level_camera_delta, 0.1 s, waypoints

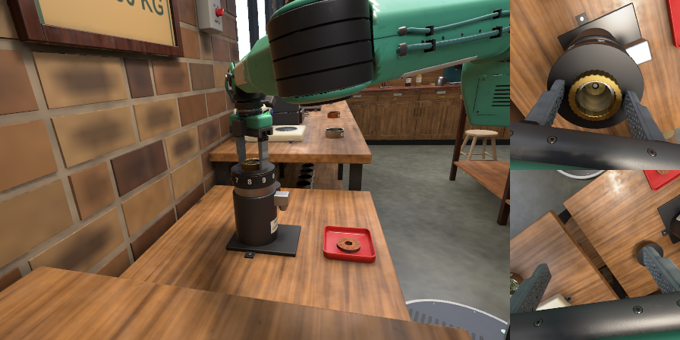R 295 -38 885, 0 100 0, -61 0 -79, 110. L -19 204 679, 0 100 0, 67 1 -74, 70. Camera 429, -2 32 95, 100 6 0

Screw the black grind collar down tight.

R500500500500500500500 L500500499500501500500
